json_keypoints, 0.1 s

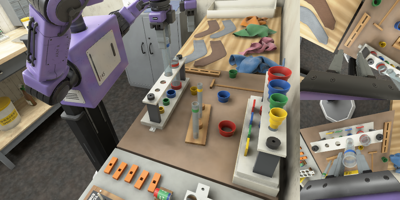R 356 72 273, 0 0 -100, 13 99 0, 33. L 410 317 236, 0 1 -100, 22 -98 -1, 37. Base. Camera 579 -599 583, -35 70 -63, 93 32 -16
{"right": {"points": [355.7, 71.5, 392.7, 352.7, 45.5, 272.7, 359.6, 98.0, 272.8]}, "left": {"points": [410.3, 316.6, 356.0, 416.1, 289.5, 235.8, 403.4, 345.2, 236.2]}, "base": [0.0, 0.0, 0.000]}

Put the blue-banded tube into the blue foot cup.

{"right": {"points": [355.8, 71.7, 377.6, 353.2, 48.6, 257.5, 359.4, 95.3, 257.7]}, "left": {"points": [410.3, 316.5, 356.0, 416.0, 289.4, 235.8, 403.4, 345.1, 236.2]}, "base": [0.1, 0.0, 0.000]}
